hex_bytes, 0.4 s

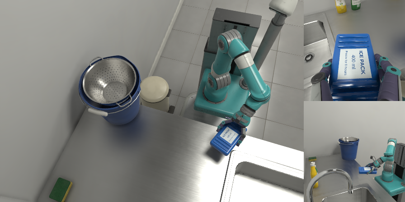R 258 1053 366, -52 64 -56, -74 0 68, 87, tips 0 -52 124, 10 49 124, -10 50 125. Camera 2074, -7 88 47, 100 8 0

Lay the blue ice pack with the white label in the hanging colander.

95B8046D38008008005148008008008007E9800800800800
